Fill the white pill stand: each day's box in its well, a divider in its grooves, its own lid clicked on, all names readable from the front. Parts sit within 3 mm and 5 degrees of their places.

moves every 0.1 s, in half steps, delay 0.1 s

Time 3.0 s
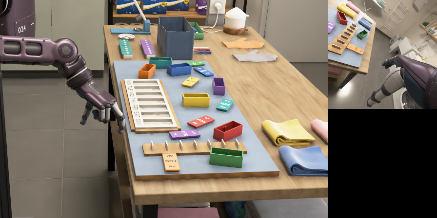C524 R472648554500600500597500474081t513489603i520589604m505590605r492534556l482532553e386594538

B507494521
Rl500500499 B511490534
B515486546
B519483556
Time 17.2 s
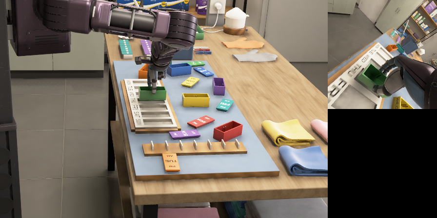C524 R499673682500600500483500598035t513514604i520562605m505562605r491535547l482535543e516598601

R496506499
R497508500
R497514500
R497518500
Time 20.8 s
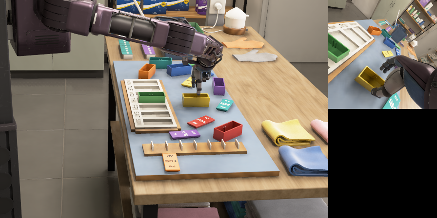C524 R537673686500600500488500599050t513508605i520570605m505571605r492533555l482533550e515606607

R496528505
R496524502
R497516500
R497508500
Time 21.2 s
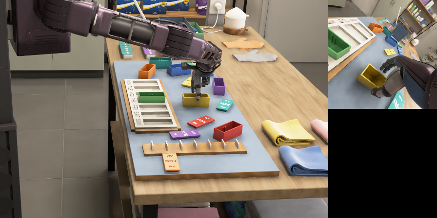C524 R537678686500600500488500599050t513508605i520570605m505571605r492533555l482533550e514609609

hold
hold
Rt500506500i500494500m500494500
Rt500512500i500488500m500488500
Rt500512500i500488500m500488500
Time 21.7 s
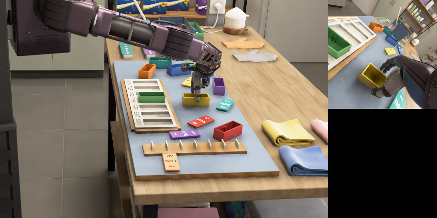C524 R537679686500600500488500599048t513509605i520569605m505569605r492533555l482533550e514610609

Rt500510500i500495500m500494500
Rt500505499i500499499m500499499
Rt501511498i499497499m500497498r500500498l500500498
Rt501516496i499493498m499493497
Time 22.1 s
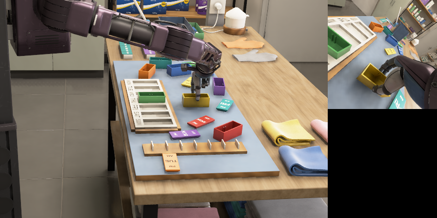C524 R537679686500600500488500599037t513514605i520563605m506563606r492533555l482533550e514610609

Rt501515497r500500497
Rt501516497i499491499m500491498l501500498
Rr500500498
Rr500500498l500500498
hold
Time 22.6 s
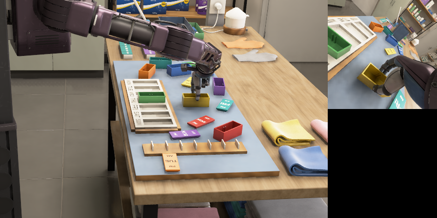C524 R537679686500600500488500599035t513515605i520562606m506563606r492533551l482533546e514610609

R499492502r500500498l500500498e501488498
R497480500
R488464503
R475448506r500501498l500501498
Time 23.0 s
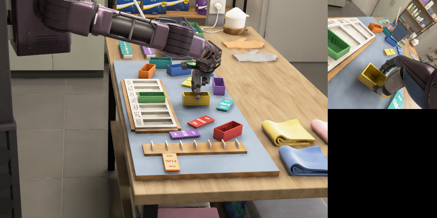C524 R537676686500600500488500599035t513515605i520562606m506563606r492533550l482533545e514608609

R454446511
R429456514500498500500e509448494
R411472519500496500500e505446504
R403486520500494500500r500501499l500501500
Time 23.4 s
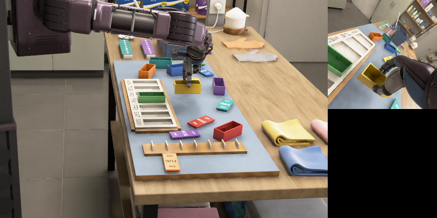C524 R526667689501600500488500599035t513515605i520562606m506563606r492534548l482534543e516599607

R402494521
R402500521499496502500
R407500521500496503500
R417502518r499501500
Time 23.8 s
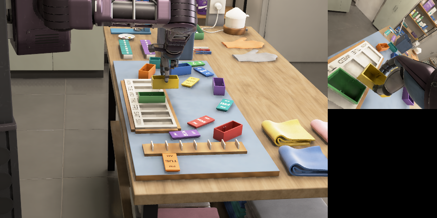C524 R507666693501600500484500599035t513515605i520562606m506563606r492535547l482535543e516590612

R436510512500498500500
R462524507500498500500e500516517
R483532502
R494530501
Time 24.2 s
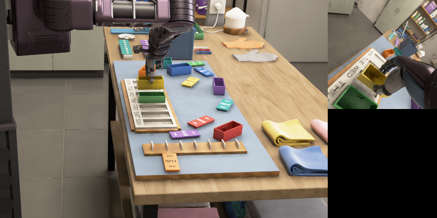C524 R496670695500600500483500598035t513515605i520562606m506563606r491536547l482535543e515592617

R499518502
R499508502
R497502500
hold
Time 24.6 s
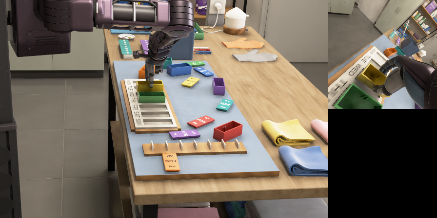C524 R497673695500600500483500598035t513515605i520562606m506563606r491536547l482535543e515594617

hold
R497502500500502500500
R496508499
R496516499
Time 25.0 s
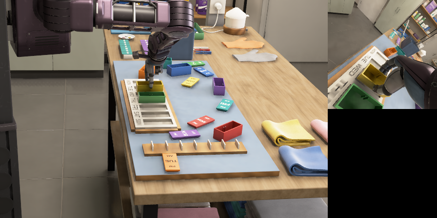C524 R496673695500600500483500599035t513515605i520562606m506563606r491536547l482535543e515594617

R497520500
R497518500
R499512502
R499506502
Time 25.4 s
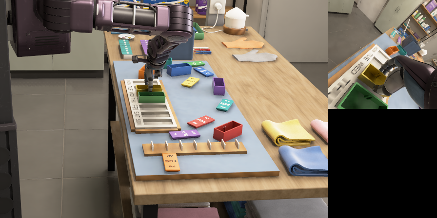C524 R496677695500600500483500599035t513515605i520562606m506563606r491536547l482535543e515598617

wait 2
Rt500508499i500496499m500496499
Rt500499500i500499500m500499500
Rt500498500i500502500m500502500
Rt500497500i500504500m500504500
hold
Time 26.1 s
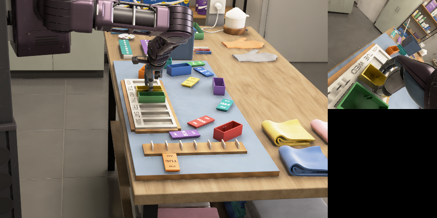C524 R496678695500600500483500599038t513512605i520563606m506563606r491536547l482535543e515598617

Rt500498500
R497492500t500500499i500501500r500500503l501498502
R497480500t500501500r500499503l500499502
R502470497500506500500t500499500i500502500m500502500r500498506l500498504
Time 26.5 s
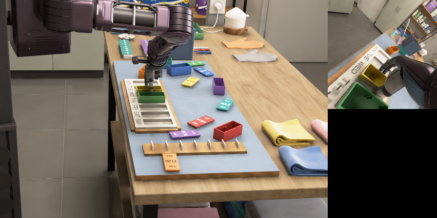C524 R496677695500600500483500599043t513511604i520567606m506567606r491535549l482534544e515597617

R511466488500516500500r500499504
R526474472500530500500t500497500i500504500m500504500r500500503l500500502
R541486456500548500500r500500502l501500501
R552496444498560499500i500502500l501500501
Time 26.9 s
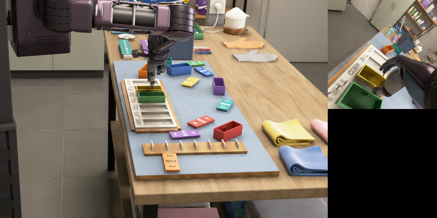C524 R499671692500600500494500600047t513510604i520569606m506569606r491534553l481533547e516597611

R556500439498566499500l500500501
R556500442500566500500r500500501l500500501e495524436
R556500442500566500500l500500501
R556500442500566500500
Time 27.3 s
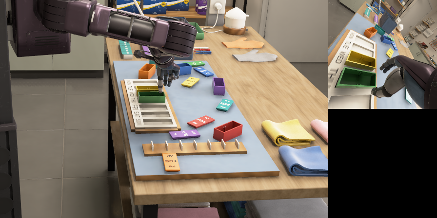C524 R510671680500600500538500593050t513508604i520571606m506571606r491534555l482533548e515604596

R557502440498566499500l501500501
R558500439498568499500
R557500440498568499500e494506471
R557500440500566500500e494506478
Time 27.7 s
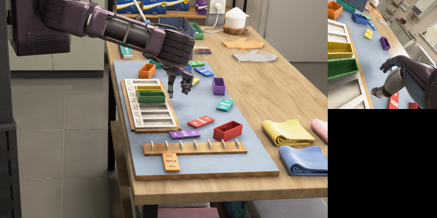C524 R522671668500600500576500565050t513508604i520571606m506571606r491534555l482533550e514607587

R557500440498566499500e496504482
R554500441498566499500e500492490
R554500441498566499500e506474502
R556498442500566500500e510458510
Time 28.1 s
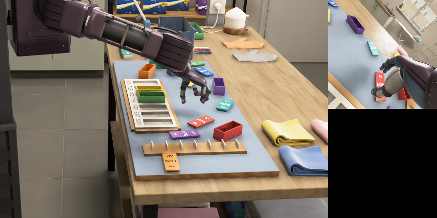C524 R534671655500600500597500524050t513508604i520571606m506571606r491534555l482533550e513607584

R556498442500566500500e511454516
R557498440498566499500e510456520
R557498440498566499500e509458524
R556500442497566500500e509458532
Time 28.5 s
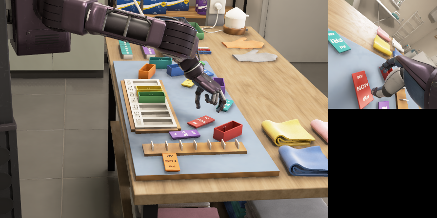C524 R546671642500600500597500477050t513508604i520571606m506571606r491534555l482533550e515599586

R555500444499564502500e508464536
R549502452500556500500e504476528
R535504464498542499500e501492518
R518504479498524499500
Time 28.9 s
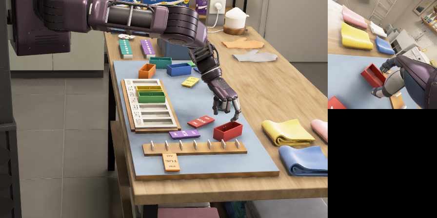C524 R557672631499600501578501437050t513508604i520571606m506571606r491534555l482533550e516592592

R507502490498510499500
hold
hold
hold
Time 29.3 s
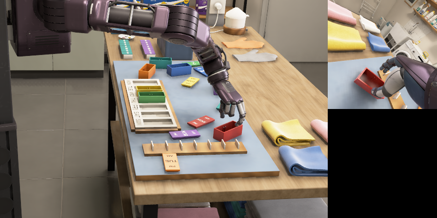C524 R560672628500600500570500429050t513508604i520571606m506571606r491534555l482533550e516593593

R494514501500500500500
R494526501
R494530501
R496524502
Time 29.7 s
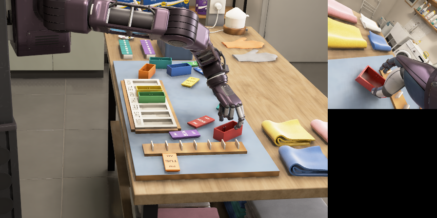C524 R560676628500600500570500429050t513508604i520571606m506571606r491534555l482533550e516594594

R497514500
R497508500
hold
hold
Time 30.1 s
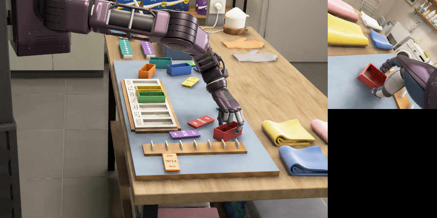C524 R560679628500600500570500429050t513508604i520571606m506571606r491534555l482533550e516597595

hold
Rt500512500i500489500m499488500
hold
Rt500511500i500488500m500487500
Rt500501500i500498500m500498499
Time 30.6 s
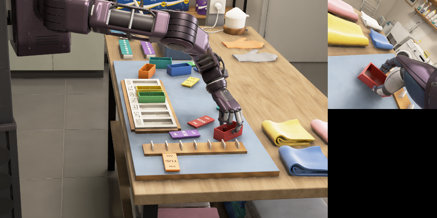C524 R560679628500600500570500429037t513514605i520564606m505564606r491534555l482533550e516597595

Rt500508498i499497499m500497498r500500499l500500499
Rt501515497i499495498m500495497r500500497l500500498
Rt501517496i499493498m500493497
Rt501517497i499492499m500492498l501500498
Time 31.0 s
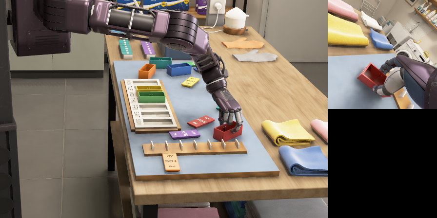C524 R560679628500600500570500429036t513515604i520563605m505563605r491534554l482533548e516597595

Rt501516497r500500498l501500498
Rr500500498
Rr500500498l500500498
R495496504
R488484513500490500500r500500498l500500498
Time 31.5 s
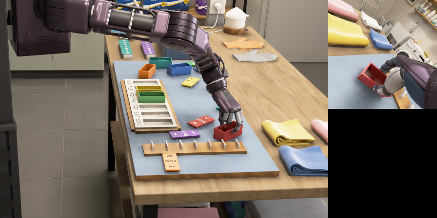C524 R560679628500600500570500429035t513515604i520563606m506563605r492534551l483533546e516597595

R477470530500478500500
R460456553500460500500e501458496
R443446572500444500500i500491498r500501498l500501499
R436450582500436500500
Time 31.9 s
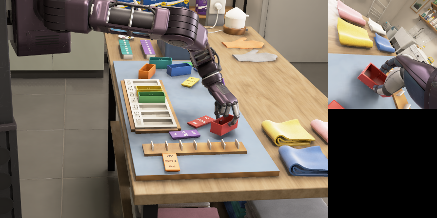C524 R556674633500600500580500440035t513515604i520563606m506563605r492534549l482533544e516593594

R435462586500434500500
R435476586500434500500e500480523
R435490586500434500500e500484530
R434498588500432500500e500488537
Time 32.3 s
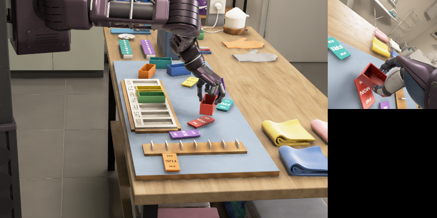C524 R543666650500600500598500482035t513515604i521562605m506563605r492534548l482534543e517586597

R434500588500432500500e499494534
R434498588502434501500e498496536
R434500585502434501500e496498542
R435498586500434500500e495494546
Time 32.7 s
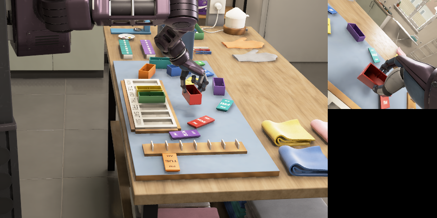C524 R530666668500600500596500529035t513515604i521562605m506563605r492534548l482534543e516585605

R435498586500434500500e494496548
R435498586502434501500e490496553
R434500588502432501500e487494558
R435500586502434501500e486504555
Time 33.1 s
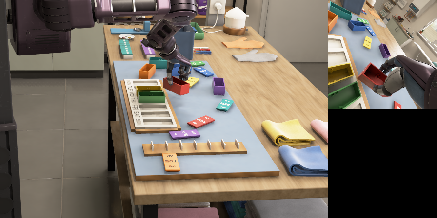C524 R518666686500600499572500569035t513515604i521562605m506563605r492534548l482534543e515584615

R437498588500434500500e488520546
R437500588500434500500t502516497r500501499l500501499e484526551
R437504585502434501500e480526557
R437516585502434501500e474532565
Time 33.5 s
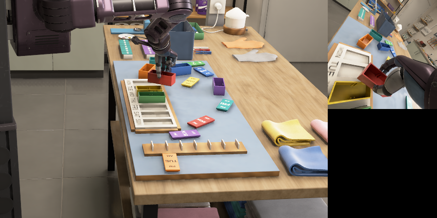C524 R503666705501600499527501596035t513515604i521562605m506563605r492535547l482535543e511587630

R438530583502438501500e466542569
R454532565503452500500e469546554
R469524544503468500500e479550532
R486514522500484500500
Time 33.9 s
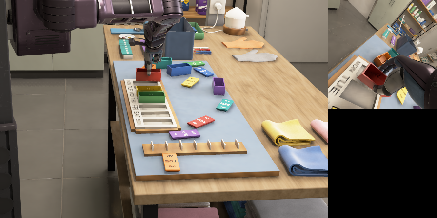C524 R493671719500600500490500600035t513515604i521562605m506563605r492535547l482535542e506593640

R495504506500494500500
hold
hold
R498500499
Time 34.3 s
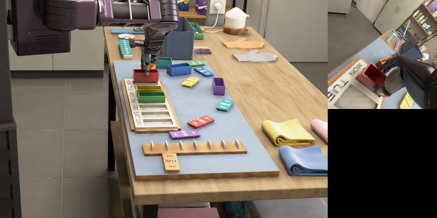C524 R492673722500600500483500598035t513515604i521562605m506563605r492535547l482535542e505598641

hold
hold
R500500497
hold
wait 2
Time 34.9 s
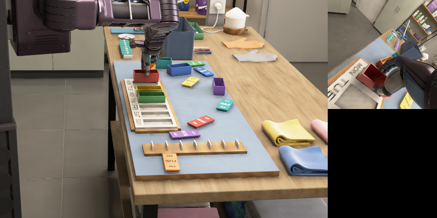C524 R492673722500600500483500599035t513515604i521562605m506563605r492535547l482535542e505598641

R494504501
R493510502e498520499
R496518502e498528496
R499520502e497528498
R500518500e497524498
